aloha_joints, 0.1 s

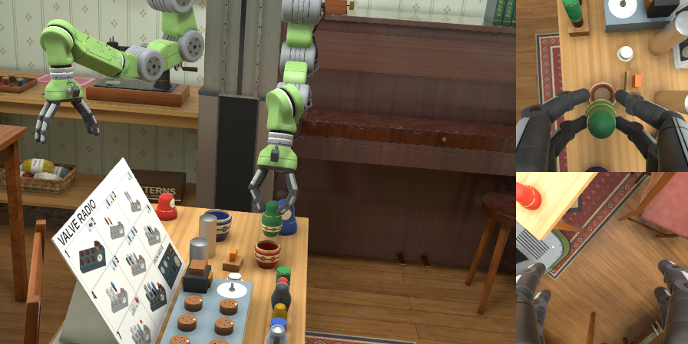R joints 29 -20 84 52 124 152 132, 450 -367 226, 7 9 -99, 75 -66 -1, 126, tips 18 -74 147, 18 74 147, -18 74 147, -18 -74 147. L joints 2 -8 53 63 147 106 -127, 595 211 147, 36 -1 -93, -3 -100 0, 28, tips 18 22 146, 18 -22 147, -18 -23 147, -18 22 147. Torso joints 741. Base. Camera 2008 366 759, -93 -13 -35, -16 99 6
[0.036, -0.132, 0.931, 1.100, 2.573, 1.858, -2.222, 0.22, 0.018, 0.022, 0.146, 0.018, -0.022, 0.147, -0.018, -0.023, 0.147, -0.018, 0.022, 0.147, 0.503, -0.354, 1.465, 0.906, 2.166, 2.645, 2.310, 1.00, 0.018, -0.074, 0.147, 0.018, 0.074, 0.147, -0.018, 0.074, 0.147, -0.018, -0.074, 0.147, 0.741, 0.000, 0.000, 0.000]

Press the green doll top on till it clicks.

[0.032, -0.131, 0.931, 1.099, 2.571, 1.858, -2.219, 0.23, 0.018, 0.022, 0.147, 0.018, -0.022, 0.147, -0.018, -0.012, 0.143, -0.018, 0.011, 0.143, 0.503, -0.355, 1.465, 0.907, 2.167, 2.645, 2.309, 1.00, 0.018, -0.074, 0.147, 0.018, 0.074, 0.147, -0.018, 0.074, 0.147, -0.018, -0.074, 0.147, 0.741, 0.000, 0.000, 0.000]
